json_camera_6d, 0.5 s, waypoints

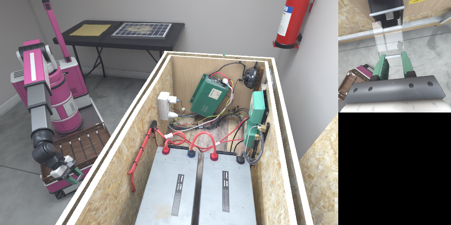R -425 301 988, 55 71 43, -25 63 -73, 32. Camera 1138, -5 -76 -64
{"arm": {"position": [-0.425, 0.301, 0.988], "rotation": [0.794, -0.297, -0.530, -0.251, 0.634, -0.731], "gripper": 0.032}}

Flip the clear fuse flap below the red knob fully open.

{"arm": {"position": [-0.424, 0.290, 0.977], "rotation": [0.811, -0.276, -0.516, -0.251, 0.632, -0.733], "gripper": 0.060}}
